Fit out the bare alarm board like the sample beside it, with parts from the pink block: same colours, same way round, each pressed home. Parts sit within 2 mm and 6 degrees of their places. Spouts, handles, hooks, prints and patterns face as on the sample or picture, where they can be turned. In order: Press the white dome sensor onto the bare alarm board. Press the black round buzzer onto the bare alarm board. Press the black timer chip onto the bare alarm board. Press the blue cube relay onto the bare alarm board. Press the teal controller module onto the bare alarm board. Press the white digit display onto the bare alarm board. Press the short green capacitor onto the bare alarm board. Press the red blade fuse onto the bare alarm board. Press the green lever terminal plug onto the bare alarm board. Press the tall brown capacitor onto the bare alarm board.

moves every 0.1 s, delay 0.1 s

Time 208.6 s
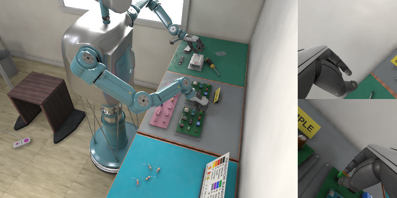C546 R575749467511599495593488465000t516537624i516559625m507544563e490695433 L583715569553580470430561539007t515469624i515437625m506456574e496654634

R500496500
R500496499
R500497499
R501500499
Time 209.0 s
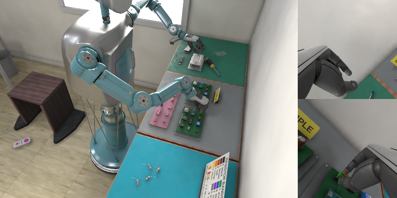C546 R575747467511599495593488465000t516537624i516559625m507544563e490695432 L583715569553580470430561539007t515469624i515437625m506456574e496654634

R501503500
R500505500
R499505500
R499504500
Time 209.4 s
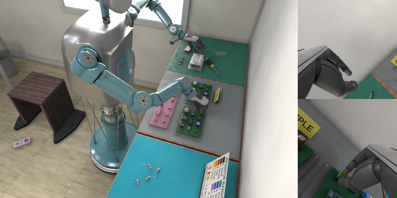C546 R575748467511599495593488465000t516537624i516559625m507544563e490695433 L583715569553580470430561539007t515469624i515437625m506456574e496654634

hold
hold
Rt502516494i503484494m500501500
Rt503526488i505475488
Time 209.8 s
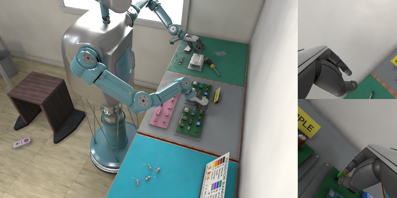C546 R575749467511599495593488465000t516537624i516559625m507544563e489696433 L583715569553580470430561539007t515469624i515437625m506456574e496654634

Rt504532484i506469484
R499504500t504532484i506469483
R499506500i507468483
R498508500
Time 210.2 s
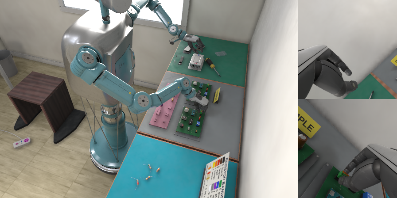C546 R575749467511599495593488465000t516539624i516559625m507545563e489696433 L583715569553580470430561539007t515469624i515437625m506456574e496654634

R498510500
R497511500
R497512501
R497510501
